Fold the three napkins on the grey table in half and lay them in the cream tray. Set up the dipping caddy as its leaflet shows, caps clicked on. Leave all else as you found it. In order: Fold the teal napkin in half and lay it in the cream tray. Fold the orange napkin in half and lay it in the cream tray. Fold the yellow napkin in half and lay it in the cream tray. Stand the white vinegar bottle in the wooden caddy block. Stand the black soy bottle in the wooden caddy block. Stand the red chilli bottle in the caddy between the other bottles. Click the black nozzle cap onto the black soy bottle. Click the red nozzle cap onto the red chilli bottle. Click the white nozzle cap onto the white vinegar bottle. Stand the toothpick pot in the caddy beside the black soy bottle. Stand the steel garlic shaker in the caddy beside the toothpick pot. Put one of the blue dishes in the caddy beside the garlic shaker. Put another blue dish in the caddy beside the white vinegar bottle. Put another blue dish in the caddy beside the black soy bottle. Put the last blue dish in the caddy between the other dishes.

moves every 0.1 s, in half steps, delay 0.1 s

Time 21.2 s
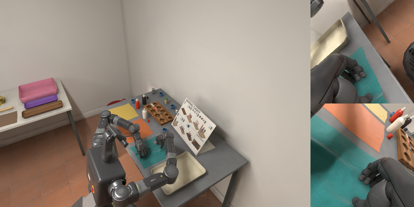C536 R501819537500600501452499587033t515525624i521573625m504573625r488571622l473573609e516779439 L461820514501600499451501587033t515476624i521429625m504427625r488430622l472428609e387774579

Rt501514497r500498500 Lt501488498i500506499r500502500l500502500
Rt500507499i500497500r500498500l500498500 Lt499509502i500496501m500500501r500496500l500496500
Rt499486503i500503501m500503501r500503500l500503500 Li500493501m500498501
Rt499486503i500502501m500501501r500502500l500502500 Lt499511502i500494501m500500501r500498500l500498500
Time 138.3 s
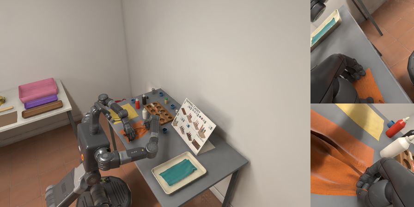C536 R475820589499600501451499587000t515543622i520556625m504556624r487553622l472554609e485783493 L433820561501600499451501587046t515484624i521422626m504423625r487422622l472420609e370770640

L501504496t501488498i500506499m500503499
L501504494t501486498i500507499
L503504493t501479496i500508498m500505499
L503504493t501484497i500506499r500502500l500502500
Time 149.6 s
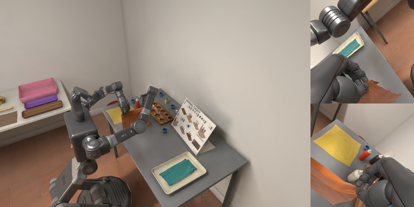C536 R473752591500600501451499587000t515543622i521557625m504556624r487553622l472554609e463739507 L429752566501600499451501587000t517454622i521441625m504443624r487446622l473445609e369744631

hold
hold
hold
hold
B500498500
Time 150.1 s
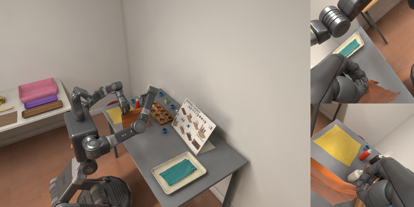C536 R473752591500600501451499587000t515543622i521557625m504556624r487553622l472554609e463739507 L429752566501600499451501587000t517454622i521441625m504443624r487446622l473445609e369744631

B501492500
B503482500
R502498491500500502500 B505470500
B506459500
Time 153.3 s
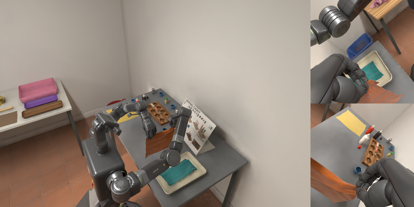C536 R526752522499600501452498587000t515543622i521557625m504556624r487553622l472554609e515739439 L481752497501600499452501587000t517454622i521441625m504443624r487446622l473445609e422744563

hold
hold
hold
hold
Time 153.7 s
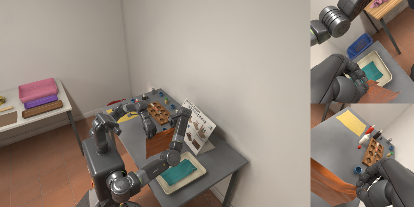C536 R526752522499600501452499587000t515543622i521557625m504556624r487553622l472554609e515739439 L481752497501600499452501588000t517454622i521441625m504443624r487446622l473445609e422744563

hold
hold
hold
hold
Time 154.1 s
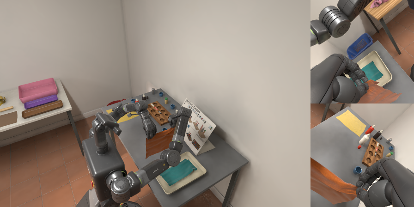C536 R526752522499600501452499588000t515543622i521557625m504556624r487553622l472554609e515739439 L481752497501600499452501588000t517454622i521441625m504443624r487446622l473445609e422744563

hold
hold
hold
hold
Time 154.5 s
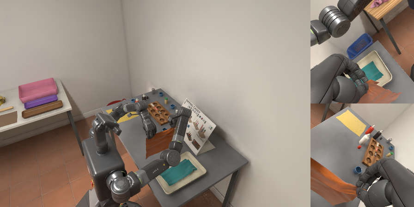C536 R526752522499600501452499588000t515543622i521557625m504556624r487553622l472554609e515739439 L481752497501600499452501588000t517454622i521441625m504443624r487446622l473445609e422744563

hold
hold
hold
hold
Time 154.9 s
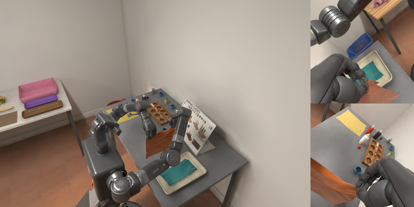C536 R526752522499600501452499587000t515543622i521557625m504556624r487553622l472554609e515739439 L481752497501600499452501587000t517454622i521441625m504443624r487446622l473445609e422744563

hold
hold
R504498491 L506498490
R511498485500498500500e508494490 L513498485500498500500
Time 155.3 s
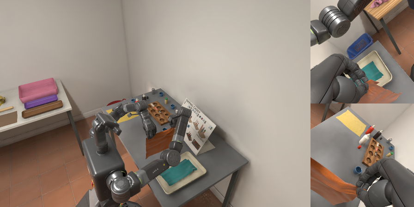C536 R526752522499600501452499587000t515543622i521557625m504556624r487553622l472554609e515739439 L481752497501600499452501587000t517454622i521441625m504443624r487446622l473445609e422744563

R522498477e514490481 L521498475
R528498471e519486473 L528498469
R535498464e521490467 L535498462
R538498457e523494466 L538498459
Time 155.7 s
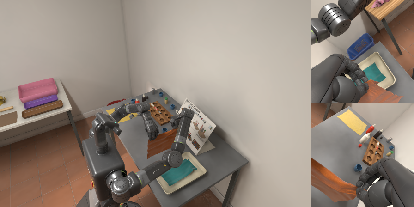C536 R530752518499600501451499587000t515543622i521557625m504556624r487553622l472554609e518737435 L485752493501600499451501587000t517454622i521441625m504443624r487446622l473445609e427744562

R541496454 L540498456
R541496454 L539498455
R539496455 L539498455
R537498453 L539498453
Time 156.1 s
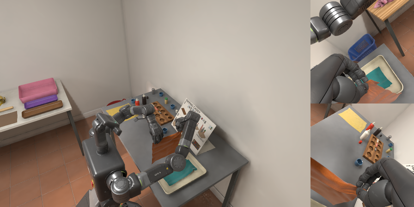C536 R539752509499600501451498587000t515543622i521557625m504556624r487553622l472554609e522737427 L494752484500600499451501587000t517454622i521441625m504443624r487446622l473445609e439743556

R537498453 L537498453
R536498451 L536498451
R536498451 L534498451
R536498451 L536498451
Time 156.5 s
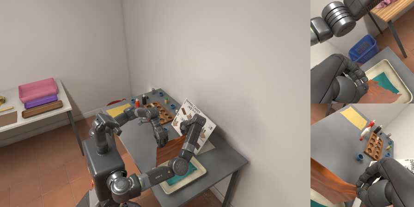C536 R545752501499600501451498587000t515543622i521557625m504556624r487553622l472554609e525738423 L501752476501600499451501587000t517454622i521441625m504443624r487446622l473445609e446742551

R534500451 L534498451
R534500451 L534498451
R534500451 L534498451
R534498451 L534500451
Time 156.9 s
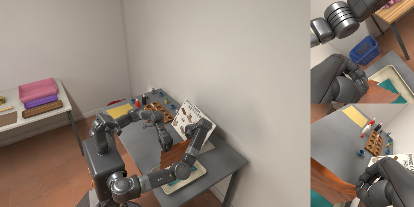C536 R553753491499600501451498587000t515543622i521556625m504556624r487553622l472554609e528738416 L509753465500600499451501587000t517454622i521441625m504443624r487446622l473445609e456740542

R532498450 L532500450e535488462
R530498450 L530500450e531488463
R530500450 L530500450e530490461
R530502452 L530502450e532494458
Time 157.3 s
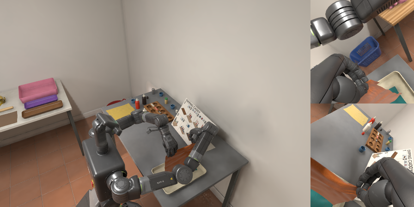C536 R559753482499600501451498587000t515543622i521556625m504556624r487553622l472554609e529738412 L514753457501600499451501587000t517454622i521441625m504443624r487446622l473445609e461738536

R530508452 L530508452e530498459
R529514453 L529512453e526502459
R525522456 L525520458e521508465
R520530463 L520532463e518512469
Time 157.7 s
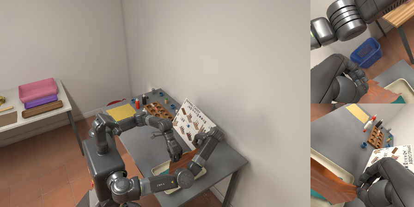C536 R565755473499600501451498587000t515543622i521556625m504556624r487553622l472554609e530739406 L521755448501600499451501587000t517454622i521441625m504443624r487446622l473445609e466737528

R513538475 L513538475
R507538486 L507538486
R501532494 L501532494
R498524498 L498524498
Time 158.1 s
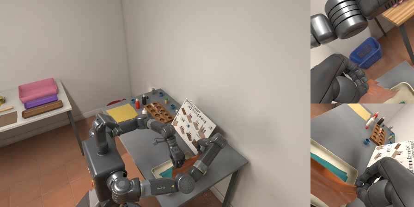C536 R568763468499600501451498587000t515543622i521556625m504556624r487553622l472554609e531744402 L524763443501600499451501587000t517454622i521441625m504443624r487446622l473445609e469741524

R496514501 L494516501
R495512503 L493514504
R493514508 L493514508
R490518512 L492518512
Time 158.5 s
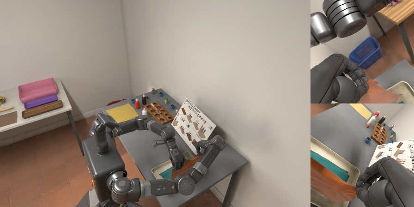C536 R568766468499600501451498587000t515543622i521556625m504556624r487553622l472554609e531746401 L523766443501600499451501587000t517454622i521441625m504443624r487446622l473445609e468743524

R487522517 L489520517
R486524519 L486524519
R484524522 L484524522
R483520524 L483522524
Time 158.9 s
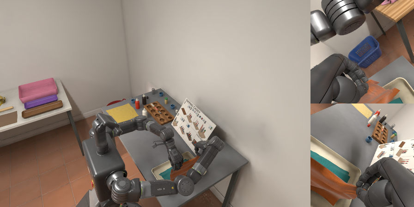C536 R566771471499600501451498587000t515543622i521556625m504556624r487553622l472554609e530749402 L522771446501600499451501587000t517454622i521441625m504443624r487446622l473445609e466746527

R483522524 L483522524
R482522522e497510505 L483522524
R484522522 L484524522
R484522522 L484524522
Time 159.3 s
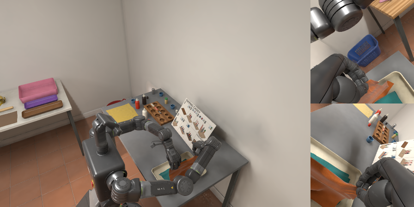C536 R563776476499600501451499587000t515543622i521556625m504556624r487553622l472554609e529752403 L519776451501600499451501587000t517454622i521441625m504443624r487446622l473445609e462750533

R485522524 L484524522
R483524524 L483522524
R483522524 L483522524
R484522522 L485522524
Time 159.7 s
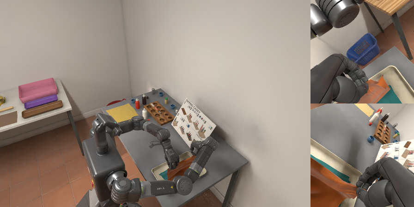C536 R561781481499600501451498587000t515543622i521556625m504556624r487553622l472554609e528755406 L516781456501600499451501587000t517454622i521441625m504443624r487446622l473445609e458754536

R484522522 L484522522
R484524522 L484524522
R485522524 L484522522
R484522522 L485524524
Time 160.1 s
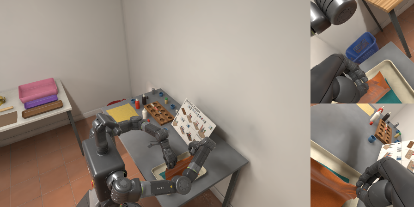C536 R559785485499600501451499587000t515543622i521556625m504556624r487553622l472554609e528757407 L514785459501600499451501587000t517454622i521441625m504443624r487446622l473445609e455756539

R484522522 L485522524
R484524522 L484522522
R484522522 L484522522
R484522522 L484524522
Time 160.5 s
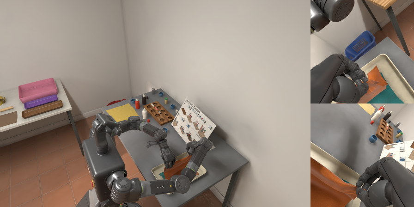C536 R556791490499600501451499587000t515543622i521556625m504556624r487553622l472554609e526759411 L511790465501600499451501587000t517454622i521441625m504443624r487446622l473445609e450760543

R485522524 L484524522
R484522522 L484522522e475508518
R486520519 L486520519e477506515
R487518517 L488518519e480506513
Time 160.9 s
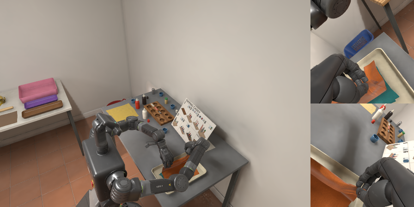C536 R553795494499600501451499587000t515543622i521556625m504556624r487553622l472554609e524761413 L509795469501600499451501587000t517454622i521441625m504443624r487446622l473445609e445762546

R491512514 L490514512e486506509
R494508510 L492510510
hold
hold
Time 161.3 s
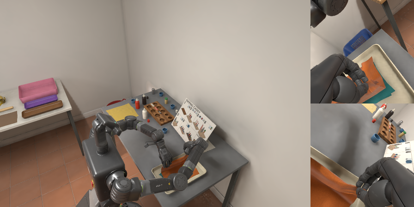C536 R552798496499600501451499587000t515543622i521556625m504556624r487553622l472554609e524762415 L507798471501600499451501587000t517454622i521441625m504443624r487446622l473445609e443763548

R498498498
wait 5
R498498500 L498498500
hold
hold
L498498498
R498496498
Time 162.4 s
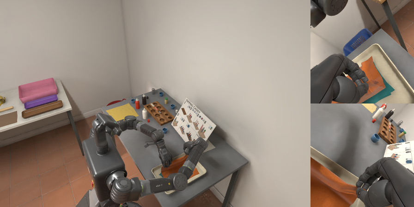C536 R552798497499600501451499587000t515543622i521556624m504556624r487553622l472554609e523762415 L507798471501600499451501587000t517454622i521441625m504443624r487446622l473445609e443763548

hold
R499498496 L499500496
R501500494 L501500494
R504502489 L504502489
R505504485 L505504485
R508508482 L508508480
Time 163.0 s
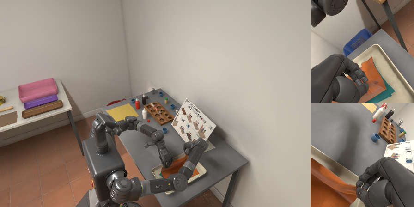C536 R553798495499600501451499587000t515543622i521556624m504556624r487553622l472554609e524762415 L508798470501600499451501587000t517454622i521441625m504443624r487446622l473445609e444763547

R511510477 L509510477
R513510475 L511512477
R511510475 L511512477
R511512477 L511510477
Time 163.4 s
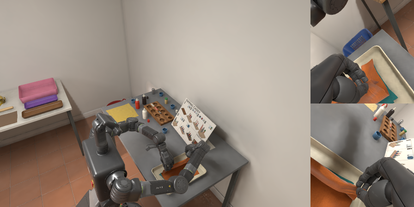C536 R555800491499600501451498587000t515543622i521556624m504556624r487553622l472554609e524764412 L510801466501600499451501587000t517454622i521441625m504443624r487446622l473445609e446764545

R511512477 L511510475
R511514477 L511512477
R511514475 L511514477
R511514475 L511514477
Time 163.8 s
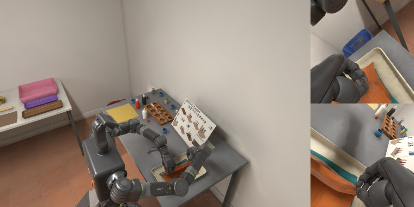C536 R558803487499600501451498587000t515543622i521556624m504556624r487553622l472554609e524765409 L513803462501600499451501587000t517454622i521441625m504443624r487446622l473445609e450766541

R511512477 L511514475
R510512479 L509514477
R509514477 L509514477
R511514477 L509512477
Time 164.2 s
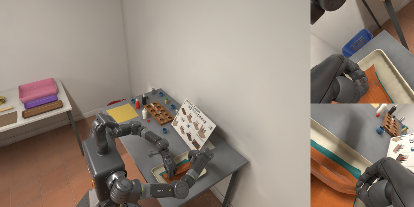C536 R560806482499600501451498587000t515543622i521556624m504556624r487553622l472554609e525766406 L515806457501600499451501587000t517454622i521441625m504443624r487446622l473445609e452767537

R511512477 L511512477
R511510477 L511512477
R509510476 L511512477
R509510477 L509510477
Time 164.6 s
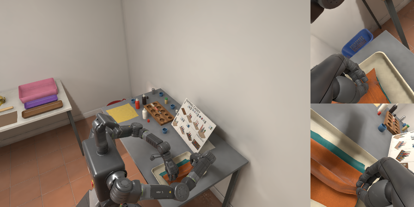C536 R563809478499600501451498587000t515543622i521556624m504556624r487553622l472554609e525768404 L518809453501600499451501587000t517454622i521441625m504443624r487446622l473445609e455769533

R508512480 L508510480
R507510486 L507510484
R504508491 L504508491
R501506496 L501508496
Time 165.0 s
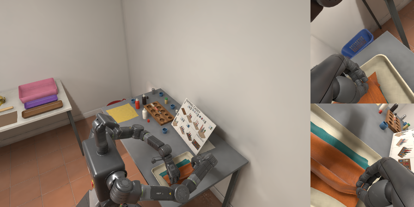C536 R565812474499600501451498587000t515543622i521556624m504556624r487553622l472554609e525768402 L520812449501600499451501587000t517454622i521441625m504443624r487446622l473445609e457770529

R496508501 L496508501
R495508503 L495510503
R492508508 L492508508
R492506510 L492506510
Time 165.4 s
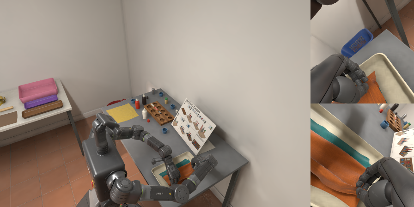C536 R564814474499600501451498587000t515543622i521556624m504556624r487553622l472554609e524769402 L519814449501600499451501587000t517455622i521441625m504443624r487446622l473445609e457772529

R492506510 L492504510
R493502508 L493504508
hold
hold
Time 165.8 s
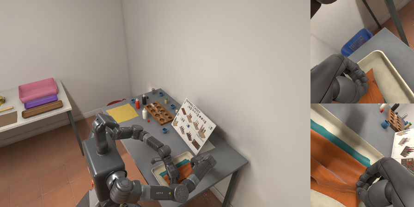C536 R563815476499600501451498587000t515543622i521556624m504556624r487553622l472554609e524770403 L519815451501600499451501587000t517455622i521441625m504443624r487446622l473445609e455772530

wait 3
R500494498t501509497 L500494498t500492497
R501492496t501503499i500496499m500501500r500503500l500503500 L500492498t500498499i500506498m500501500r500498500l500498500
R501490496t500491501i500505500m500507501r500508500l500510500e505490495 L501490496t499511502i500497500m500494501r500491500l500494500
R499492496t500490502i500504500m500505501l500507500e505492495 L501492496t499511502i500499500m500497500r500493500
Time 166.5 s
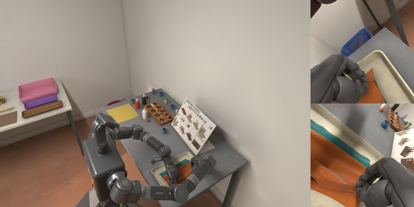C536 R564814475499600501451498587000t515543622i521557625m504556624r487553622l472555609e524769403 L519814450501600499451501587000t516455622i521441625m504443625r487446622l473444609e456772530

R499490496t499484502i500510501m500508501r500509499l500508500e503494497 L501490496t499517502i500492500m500492500r500491500l500491500
R499490496t500492502i500504501m500503501r500505500l501504500e500496500 L499490496t499507501i500498500m500498500r500498500l500495500
R500484498t500491501i500508501m500507501r500508500l501509500 L500484498t500508500i500493500m500494500r500494500l500492500
R498478500t500498500i500502500m500502500r500503500l500504500 L498478498t500502500i500498500m500498500r500497500l500496500
